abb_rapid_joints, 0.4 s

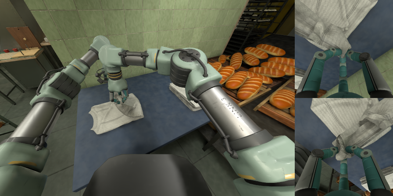R joints 105 -11 -99 63 139 -103 147, 507 143 184, 3 2 -100, 74 -67 1, 8, tips 0 -18 145, 13 6 146, -4 2 146. L joints 89 19 -64 47 117 -132 -14, 671 226 184, 6 1 -100, -7 100 1, 5, tips 0 9 147, 13 -7 144, -5 -6 147. Torso joints 320. Base. Head 0 42. Camera 113 -1 561, 74 0 -68, 0 -100 0
T_ROB_R: MoveAbsJ [105.0,-11.3,-98.8,62.9,138.9,-102.6,146.6], vmax, fine, tool0;
T_ROB_R: g_MoveTo 8.2;
T_ROB_R: Set_thumb [0.0,-17.6,145.4];
T_ROB_R: Set_index [13.2,5.9,146.4];
T_ROB_R: Set_middle [-3.7,2.0,146.2];
T_ROB_L: MoveAbsJ [88.6,19.0,-63.6,47.0,117.0,-132.1,-13.8], vmax, fine, tool0;
T_ROB_L: g_MoveTo 5.1;
T_ROB_L: Set_thumb [0.0,9.3,146.7];
T_ROB_L: Set_index [12.6,-6.6,144.5];
T_ROB_L: Set_middle [-5.1,-6.4,147.2];
Set_torso [320.3];
Set_base [0.0,0.0,0.0];
Set_head [0.0,42.1];

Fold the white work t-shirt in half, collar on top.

T_ROB_R: MoveAbsJ [105.0,-11.3,-98.8,62.9,138.9,-102.6,146.7], vmax, fine, tool0;
T_ROB_R: g_MoveTo 0.3;
T_ROB_R: Set_thumb [0.0,-9.6,142.2];
T_ROB_R: Set_index [-1.4,-0.9,138.7];
T_ROB_R: Set_middle [9.5,-5.2,137.1];
T_ROB_L: MoveAbsJ [88.6,19.2,-63.5,47.1,117.0,-132.1,-13.8], vmax, fine, tool0;
T_ROB_L: g_MoveTo 0.5;
T_ROB_L: Set_thumb [0.0,-2.8,140.6];
T_ROB_L: Set_index [3.3,-1.7,139.8];
T_ROB_L: Set_middle [8.7,5.5,137.4];
Set_base [-0.1,0.4,0.0];
